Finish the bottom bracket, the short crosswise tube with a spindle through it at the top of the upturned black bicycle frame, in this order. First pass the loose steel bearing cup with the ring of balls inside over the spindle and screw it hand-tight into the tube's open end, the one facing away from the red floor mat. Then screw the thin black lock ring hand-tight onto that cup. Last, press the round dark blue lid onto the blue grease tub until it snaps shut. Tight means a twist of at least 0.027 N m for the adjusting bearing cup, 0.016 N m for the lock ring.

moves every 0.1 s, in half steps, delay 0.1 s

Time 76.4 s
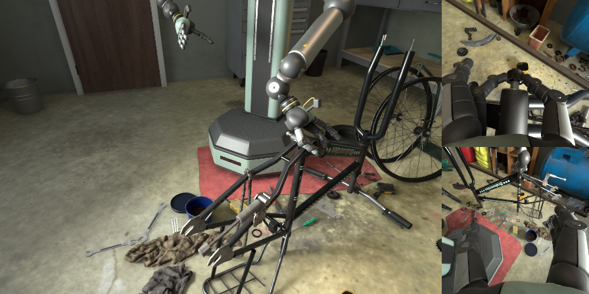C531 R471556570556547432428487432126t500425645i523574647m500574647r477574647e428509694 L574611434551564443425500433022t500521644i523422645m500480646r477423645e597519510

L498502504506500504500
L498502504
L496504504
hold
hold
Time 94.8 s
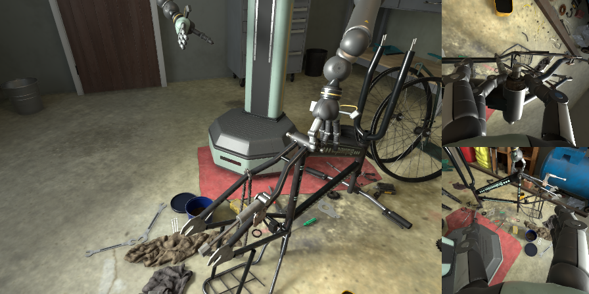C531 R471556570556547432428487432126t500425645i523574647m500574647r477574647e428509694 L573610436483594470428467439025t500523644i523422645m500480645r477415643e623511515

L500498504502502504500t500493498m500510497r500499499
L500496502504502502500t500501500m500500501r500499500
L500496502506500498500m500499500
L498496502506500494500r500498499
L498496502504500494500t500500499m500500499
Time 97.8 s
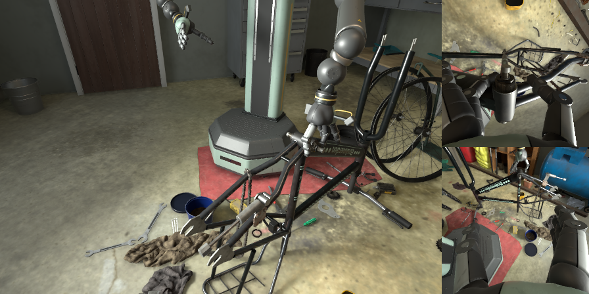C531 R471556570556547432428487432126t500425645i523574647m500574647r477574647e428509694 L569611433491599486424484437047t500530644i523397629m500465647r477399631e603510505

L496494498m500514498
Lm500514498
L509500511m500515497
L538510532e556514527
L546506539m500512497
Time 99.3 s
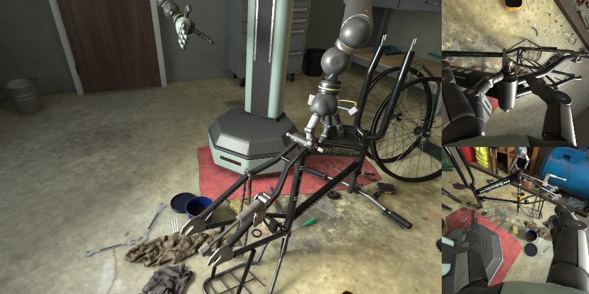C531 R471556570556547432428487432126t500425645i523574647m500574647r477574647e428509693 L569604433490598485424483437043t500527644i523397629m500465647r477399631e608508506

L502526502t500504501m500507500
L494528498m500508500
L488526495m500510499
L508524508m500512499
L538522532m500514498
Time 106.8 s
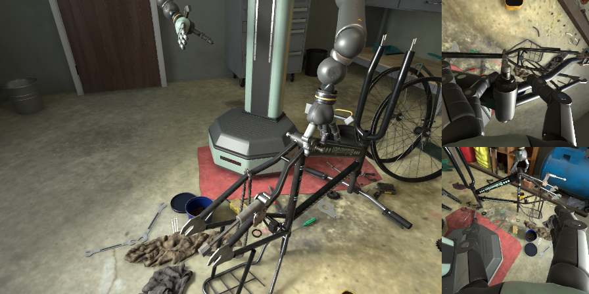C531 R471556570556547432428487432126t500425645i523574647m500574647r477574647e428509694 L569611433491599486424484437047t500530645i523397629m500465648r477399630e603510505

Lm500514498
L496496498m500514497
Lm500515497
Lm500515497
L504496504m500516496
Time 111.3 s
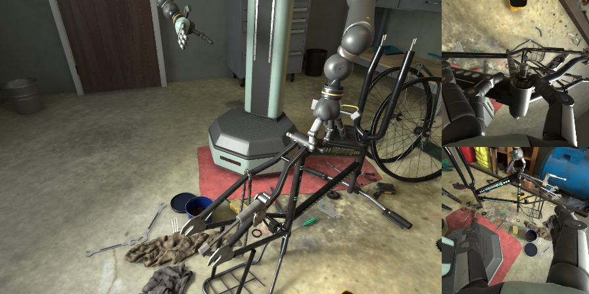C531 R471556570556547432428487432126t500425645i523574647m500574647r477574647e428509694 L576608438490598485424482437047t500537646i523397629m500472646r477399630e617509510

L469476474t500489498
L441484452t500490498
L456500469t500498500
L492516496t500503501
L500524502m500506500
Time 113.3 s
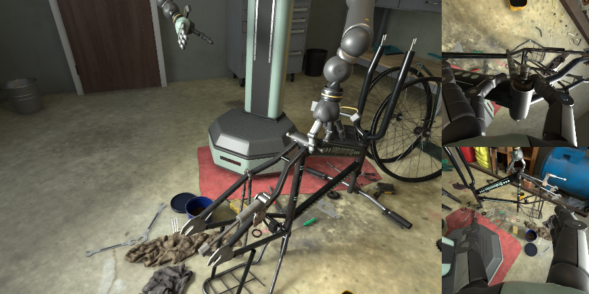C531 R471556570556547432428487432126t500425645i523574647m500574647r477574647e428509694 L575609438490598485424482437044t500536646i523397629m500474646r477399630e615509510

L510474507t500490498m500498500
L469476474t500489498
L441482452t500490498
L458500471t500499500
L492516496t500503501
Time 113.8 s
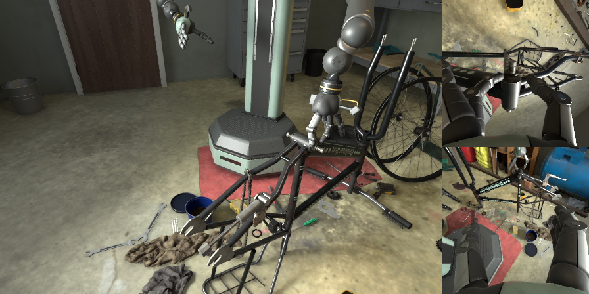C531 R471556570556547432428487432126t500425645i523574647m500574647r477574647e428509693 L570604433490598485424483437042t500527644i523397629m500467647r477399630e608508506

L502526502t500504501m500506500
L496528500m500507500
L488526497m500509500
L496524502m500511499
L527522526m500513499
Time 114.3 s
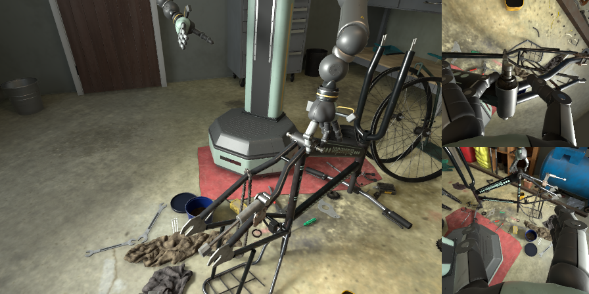C531 R471556570556547432428487432126t500425645i523574647m500574647r477574647e428509694 L570610433491599486424484437048t500530645i523397629m500464647r477399630e604510506

L548516541m500513498
L538498528m500504499
L511482511m500497500
L504476504t500494499m500495501
L508472506t500492499e516496507
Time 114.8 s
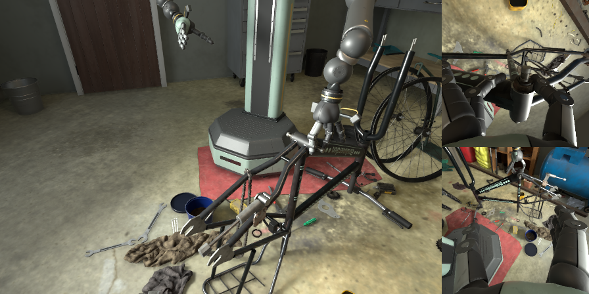C531 R471556570556547432428487432126t500425645i523574647m500574647r477574647e428509694 L575611438490598485424483437044t500536646i523397629m500474646r477399630e614510509

L517470513t500491498
L510474507t500490498
L469476474t500489498
L441484454t500491498
L458500471t500499500
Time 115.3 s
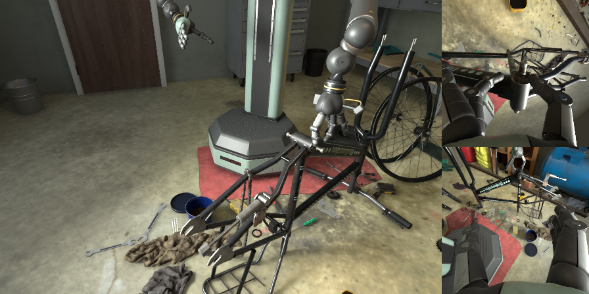C531 R472555570556547432428487432126t500425645i523574647m500574647r477574647e428509694 L572604435490598485424482437039t500528644i523397629m500472647r477399630e610508507

L492516496t500503501
L500524502
L494528498m500507500
L488526495t500502500m500508499
L498524502m500511499
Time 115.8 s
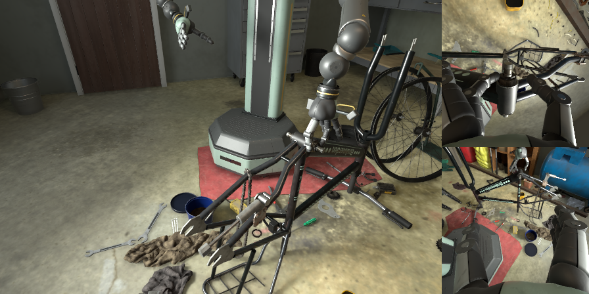C531 R471555570556547432428487432126t500425645i523574647m500574647r477574647e428509694 L570609433491599486424484437048t500530645i523397629m500463647r477399630e604510506

L529522526m500513498
L550514541m500513498
L536496528m500504499
L512482509m500497501
L506476504t500494499m500495501
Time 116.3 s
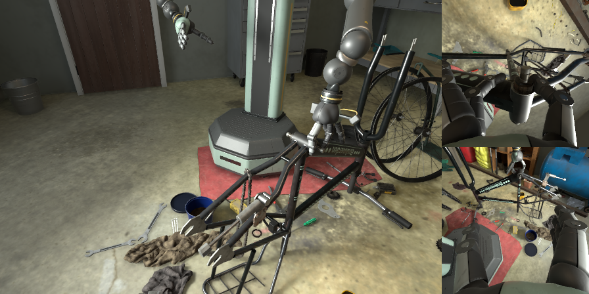C531 R471555570556547432428487432126t500425645i523574647m500574647r477574647e428509694 L575612438490598485424482437042t500536646i523397629m500476645r477399630e613511510

L510472507t500492499
L517472513t500491499
L510474507t500490498
L467478474t500489498
L441484452t500490498
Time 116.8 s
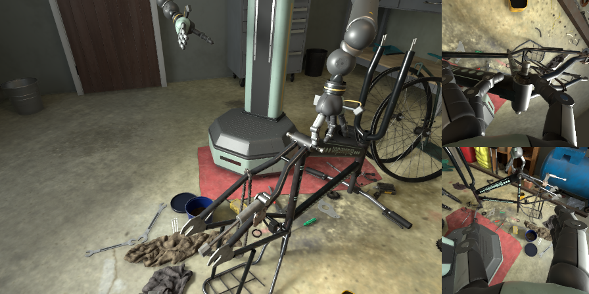C531 R472555570556547432428487432126t500425645i523574647m500574647r477574647e428509694 L577606439490598485424482437045t500534645i523397629m500472646r477399630e618508510

L458500471t500498500
L492514496t500503501
L502524502m500507500
L496528500m500507500
L488526497m500508500
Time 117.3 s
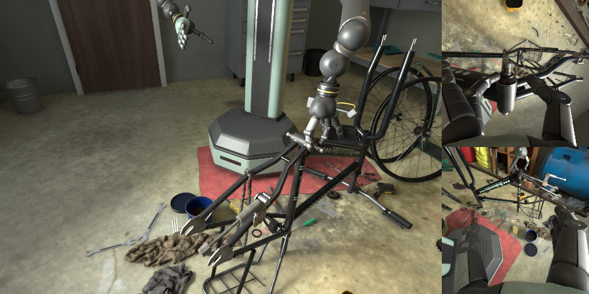C531 R471555570556547432428487432126t500425645i523574647m500574647r477574647e428509694 L570607433491598485424484437046t500529645i523397629m500465647r477399630e606509506

L486522495m500511499
L492510498m500513499
Lm500514498
L496496500m500514498
Lm500514498
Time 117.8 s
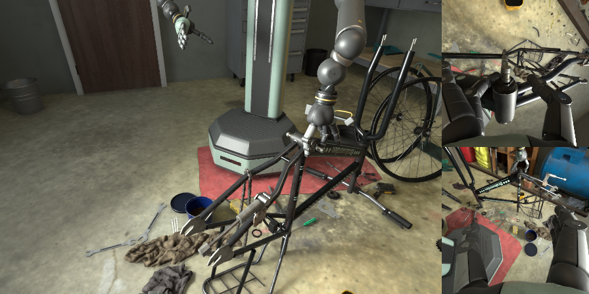C531 R471556570556547432428487432126t500425645i523574647m500574647r477574647e428509694 L569611433491598485424484437046t500530645i523397629m500466647r477399630e603510506

L502500506m500515497
L528508528m500515497
L546510541m500514497
L534496530m500503499
L511482511m500494501
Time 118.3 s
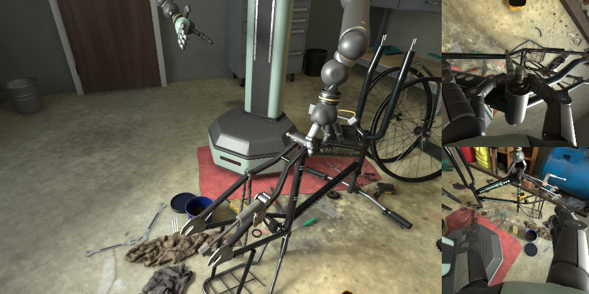C531 R471555570556547432428487432126t500425645i523574647m500574647r477574647e428509694 L575613438490598484424482437036t500535646i523397629m500481645r477399630e613511509

L506476504t500494499m500491502
L510472507t500492499m500492502
L517472513t500491498
L510474507t500490498m500498500
L469476474t500489498
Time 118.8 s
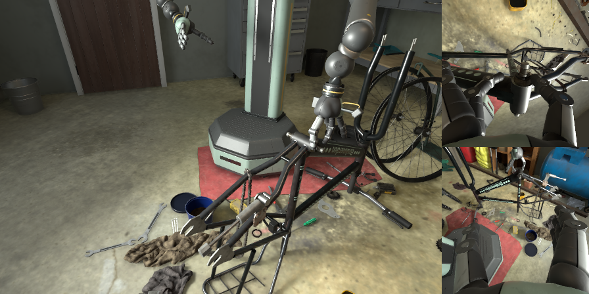C531 R471555570556547432428487432126t500425645i523574647m500574647r477574647e428509694 L576606439490598485424482437046t500536646i523397629m500472647r477399630e618508510

L441484452t500490498
L458500469t500498500
L494516498t500503501
L500524502m500506500
L494528500m500507500
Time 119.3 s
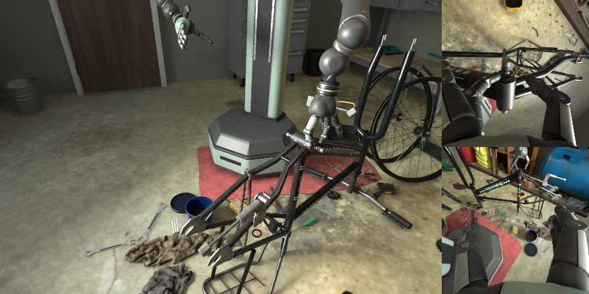C531 R471555570556547432428487432126t500425645i523574647m500574647r477574647e428509693 L570606433491598485424484437044t500528645i523397629m500466647r477399630e607508506

L488526495t500502500m500509500
L496524502m500511499
L529522526m500513499e539518524
L548516543m500513498
L538496528m500504499
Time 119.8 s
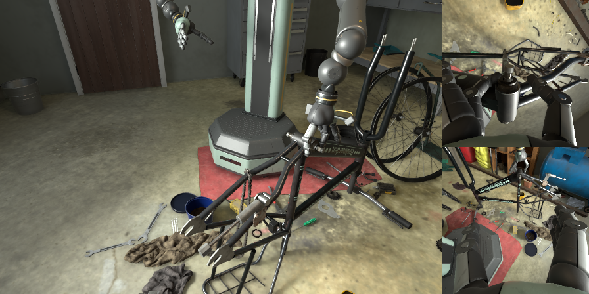C531 R471556570556547432428487432126t500425645i523574647m500574647r477574647e428509694 L573613436491598485424483437039t500530645i523397629m500473647r477399630e611512509

L512480509m500497500
L506476504t500494499
L510472507t500493499m500496501
L517472513t500492499
L510474507t500491498
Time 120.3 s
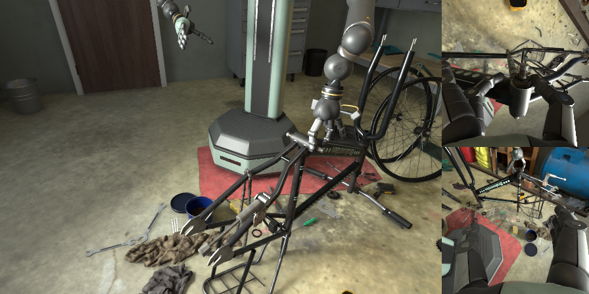C531 R471556570556547432428487432126t500425645i523574647m500574647r477574647e428509694 L576608438490598485424482437046t500536646i523397629m500472647r477399630e617509510

L467478476t500489498
L439484454t500490498
L456500469t500498500
L492514496t500502501
L502524502t500504501m500507499
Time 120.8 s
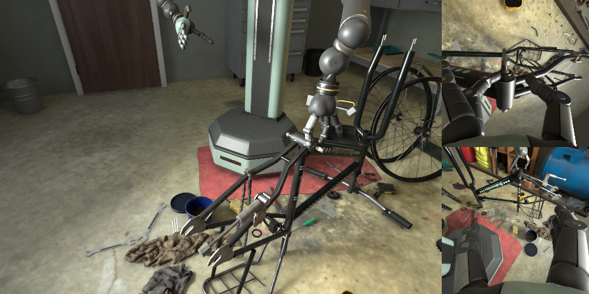C531 R471556570556547432428487432126t500425645i523574647m500574647r477574647e428509693 L570605433491599485424484437044t500527644i523397629m500465647r477399630e607509506

L496528498m500507499
L488528495m500509499
L496524502m500511499
L529520526m500513499
L550514541m500512499
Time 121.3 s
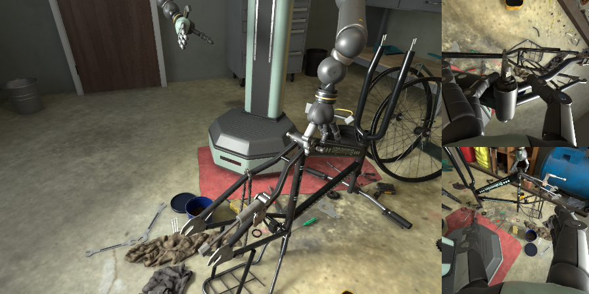C531 R471556570556547432428487432126t500425645i523574647m500574647r477574647e428509694 L570611434490598485424483437044t500530645i523397629m500468647r477399630e607511507

L536498528m500503500
L511484511m500497501
L504476504t500494499
L510470507t500492499m500496500
L517470513t500491499
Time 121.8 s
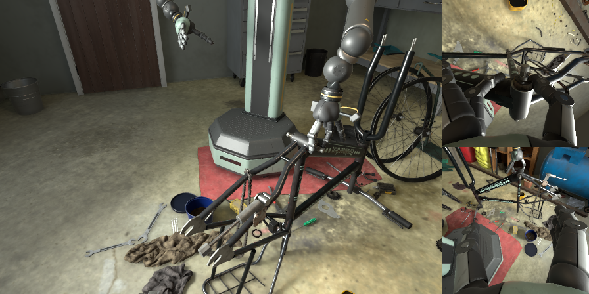C531 R471556570556547432428487432126t500425645i523574647m500574647r477574647e428509694 L575609438490598485424483437046t500536646i523397629m500473647r477399630e615510510

L510474507t500490498
L467478474t500489498
L441484452t500490498
L458500471t500498499
L492514496t500503500
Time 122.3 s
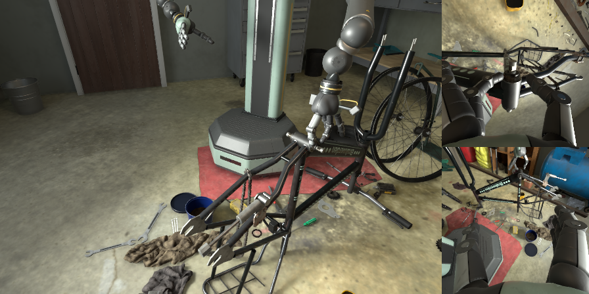C531 R471556570556547432428487432126t500425645i523574647m500574647r477574647e428509693 L570604433490598485424483437042t500527644i523397629m500466647r477399630e608508506

L500524502t500504501m500506500
L494528500m500507500
L488528497m500508500
L486522495m500510500
L492510498t500501500m500512499
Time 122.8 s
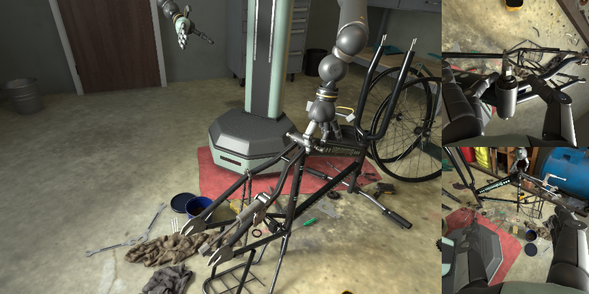C531 R471556570556547432428487432126t500425645i523574647m500574647r477574647e428509694 L570610433491599486424484437048t500530645i523397629m500464647r477399630e603510505

Lm500513499
L496496502m500514498
Lm500514498
L494496500m500514497
L502498506m500514497
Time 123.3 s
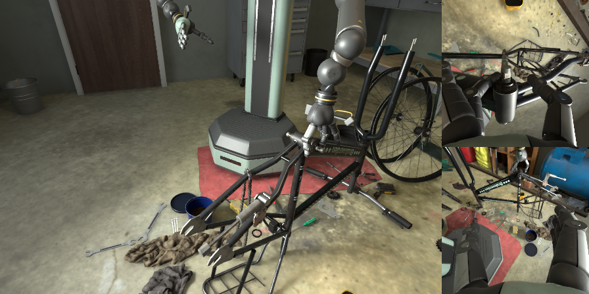C531 R471555570556547432428487432126t500425645i523574647m500574647r477574647e428509694 L569611433491598485424483437045t500531645i523397629m500467648r477399630e604510506

L528506528m500514497
L546510541m500513497
L532496528m500503499
L509482511m500493501e518500507
L504476504t500493499m500491502
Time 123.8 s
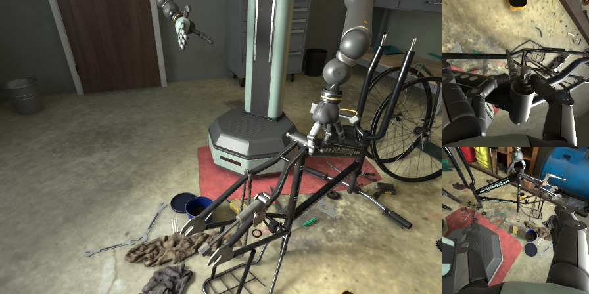C531 R471555570556547432428487432126t500425645i523574647m500574647r477574647e428509694 L575612438490598484424482437038t500536646i523397629m500481645r477399630e613511509

L510474507t500492499m500492502
L517472513t500491499m500496501
L510472507t500490498
L467476474t500489498
L441484454t500490498
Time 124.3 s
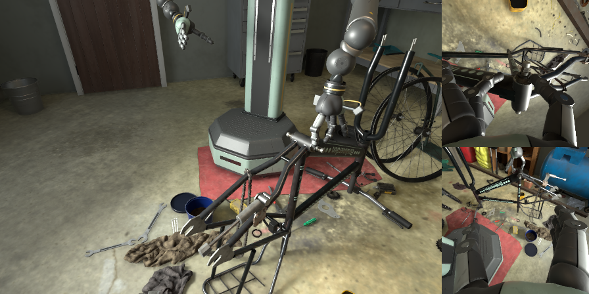C531 R472555570556547432428487432126t500425645i523574647m500574647r477574647e428509694 L576605438490598485424483437042t500532645i523397629m500472647r477399630e614509509

L458500471t500499500
L492516496t500503501
L500526502
L494528498m500507500
L488526495m500509499
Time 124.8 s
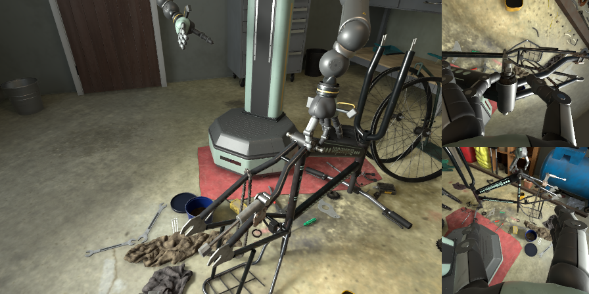C531 R472555570556547432428487432126t500425645i523574647m500574647r477574647e428509694 L570607433491599485424484437046t500529645i523397629m500465647r477399630e606510506

L496522504m500511499
L528522528t500501500m500513498
L548516543m500512498
L536498528m500503499
L512482509m500497501
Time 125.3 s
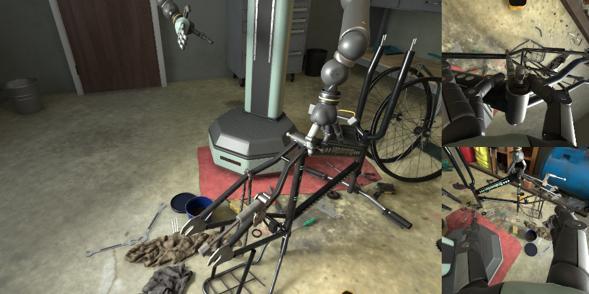C531 R471555570556547432428487432126t500425645i523574647m500574647r477574647e428509694 L575613438490598485424482437041t500535646i523397629m500476646r477399630e613511510

L506474504t500494499
L508470506t500493499m500496501
L517472513t500491498
L510474507t500490498
L467478476t500489498
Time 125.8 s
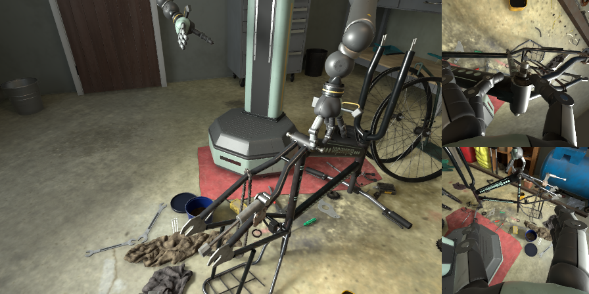C531 R471555570556547432428487432126t500425645i523574647m500574647r477574647e428509694 L577606439490598485424482437046t500536646i523397629m500471647r477399630e618508510

L441484454
L458500469t500499500
L492514494t500503501
L502524502m500507500
L496528500m500508500
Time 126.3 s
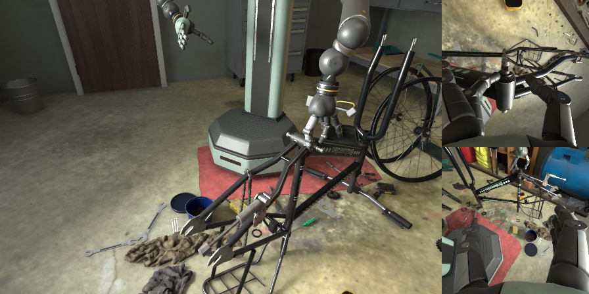C531 R471556570556547432428487432126t500425645i523574647m500574647r477574647e428509693 L570605433491598485424483437044t500528644i523397629m500465647r477399630e607508506

L488528497t500502500m500509499
L496524504m500510499
L526522528m500512499
L548516543m500512498
L536498528m500504499
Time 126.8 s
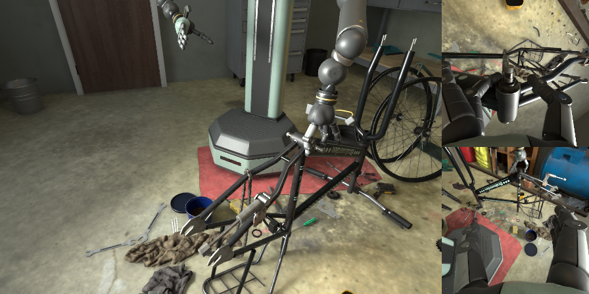C531 R471556570556547432428487432126t500425645i523574647m500574647r477574647e428509694 L573613436491598485424483437040t500531645i523397629m500473647r477399630e612511509

L509482511m500497500
L504474504t500494499m500495501e512498505
L508472506t500493499
L517472513t500491499
L510474507t500490499
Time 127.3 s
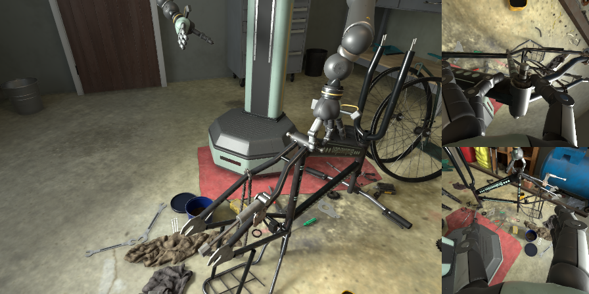C531 R471556570556547432428487432126t500425645i523574647m500574647r477574647e428509694 L576608438490598485424482437047t500536646i523397629m500472647r477399630e617510511

L467476476t500489498
L439484454t500491498
L458500469t500499500
L492516496t500503501
L502524502m500507500
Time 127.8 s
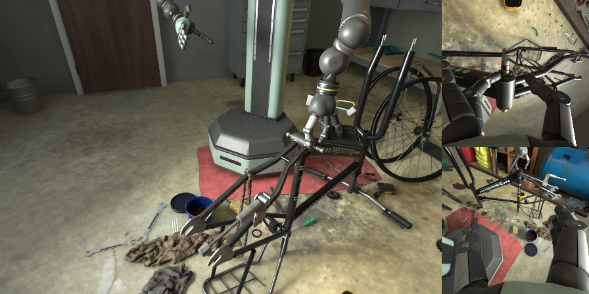C531 R471556570556547432428487432126t500425645i523574647m500574647r477574647e428509693 L569604433491599485424484437044t500527644i523397629m500466647r477399630e607509506

L494528500m500507500
L488526495t500502500m500508500
L486520495m500510499
L492510500m500512499
Lm500513498
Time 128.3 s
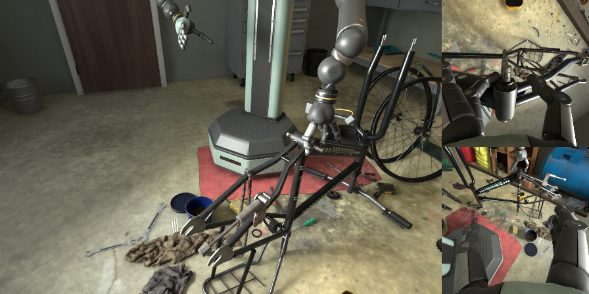C531 R471556570556547432428487432126t500425645i523574647m500574647r477574647e428509694 L569611433491598485424484437048t500530645i523397629m500464647r477399630e603511506

L496498502m500514498
L494496500m500513497
L502498506m500514497
L528508528
L546510541m500512497
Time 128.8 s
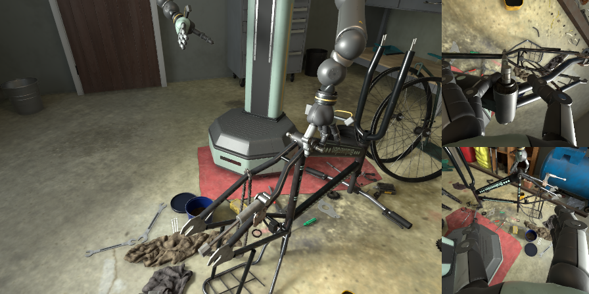C531 R471556570556547432428487432126t500425645i523574647m500574647r477574647e428509694 L570611433491598485424483437043t500531645i523397629m500469647r477399630e604511506

L532496528m500503499
L511482511m500494502
L506474504t500494499m500492502
L510472507t500492499m500493502
L515472513t500491499
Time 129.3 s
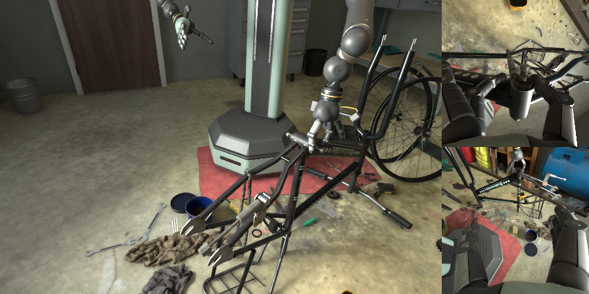C531 R471556570556547432428487432126t500425645i523574647m500574647r477574647e428509694 L575610438490598485424483437043t500536646i523397629m500475646r477399630e614510510

L510474509t500490498m500498500
L467476476t500489498
L441484454t500490498m500499500
L456500469t500498500
L492514496t500503501
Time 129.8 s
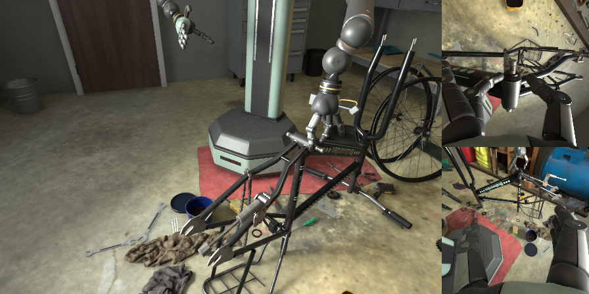C531 R471556570556547432428487432126t500425645i523574647m500574647r477574647e428509693 L569604433490598485424483437042t500526644i523397629m500466647r477399630e608508506

L502524502m500507500
L496528498m500508500
L488528495t500502500
L496524504m500510499
L526522528m500512499
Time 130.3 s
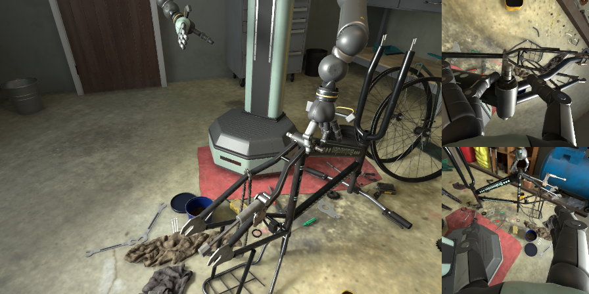C531 R471556570556547432428487432126t500425645i523574647m500574647r477574647e428509694 L569610433491598485424484437048t500530645i523397629m500464647r477399630e604510506

L548514543m500512498
L538496528m500504499
L511482511m500498500
L504476504t500494499m500495501
L508472506t500493499
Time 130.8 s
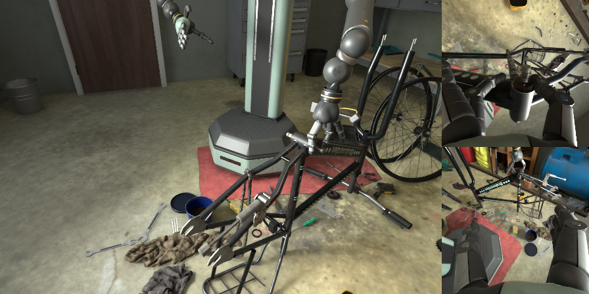C531 R471556570556547432428487432126t500425645i523574647m500574647r477574647e428509694 L575611438490598485424483437044t500536646i523397629m500475646r477399630e614510510

L517470513t500492499
L510472507t500491499
L469478476t500490498
L439484452t500490498
L456500469t500498500
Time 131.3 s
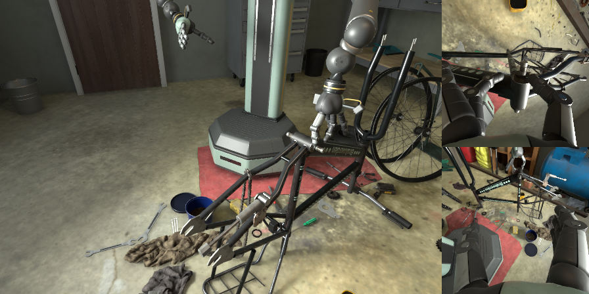C531 R472555570556547432428487432126t500425645i523574647m500574647r477574647e428509694 L572604435490598485424482437040t500529645i523397629m500471647r477399630e610508506

L492514496t500502501
L502526502t500504501m500507499
L496528500m500508499
L488528497m500509499
L496524504m500510499
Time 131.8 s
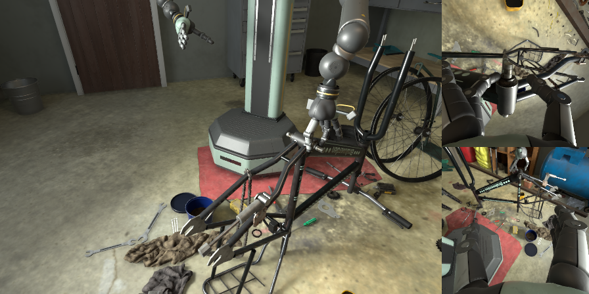C531 R472555570556547432428487432126t500425645i523574647m500574647r477574647e428509694 L570609433491599485424484437047t500530645i523397629m500465647r477399630e604510506

L526522528m500512499e539518524
L548516543m500511499
L536496528m500503500
L512482509m500497501
L504476504t500494499
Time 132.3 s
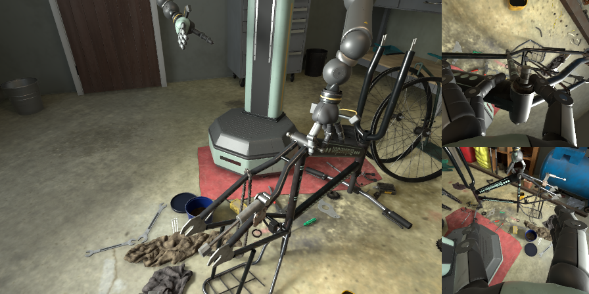C531 R471555570556547432428487432126t500425645i523574647m500574647r477574647e428509694 L575612438490598485424482437043t500536646i523397629m500475646r477399630e614511510

L508472506t500493498m500496500
L517470513t500492498m500498500
L510474509t500491498
L467478476t500490498
L439484454t500491499
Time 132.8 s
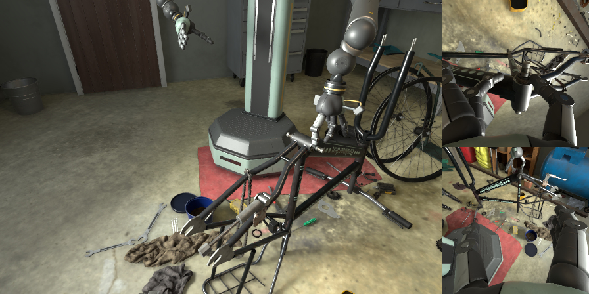C531 R472555570556547432428487432126t500425645i523574647m500574647r477574647e428509694 L576605439490598485424483437042t500531645i523397629m500471647r477399630e615509509

L458498469t500498500
L492514496t500502501
L502526502t500504501m500507500
L496528500m500507500
L488526497m500508499
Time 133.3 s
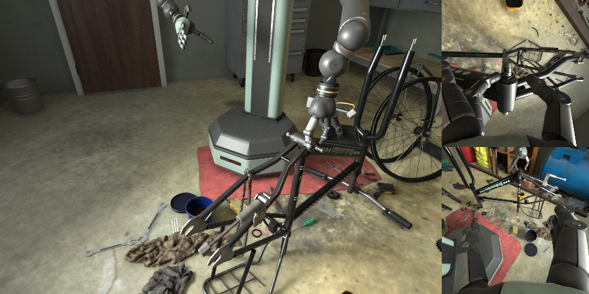C531 R472555570556547432428487432126t500425645i523574647m500574647r477574647e428509694 L570607433491598485424483437045t500529645i523397629m500466647r477399630e606510506

L486520495m500510499
L492510498m500511499
L494502502m500512498
Lm500513498
Lm500513498
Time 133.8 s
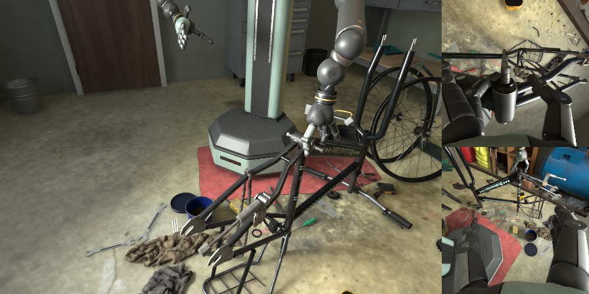C531 R471556570556547432428487432126t500425645i523574647m500574647r477574647e428509694 L569611433491598485424483437046t500530645i523397629m500467647r477399630e603511506

L502500506m500513498
L528508528m500513498
L544510543m500511498
L532496530m500502499
L511482511m500494501
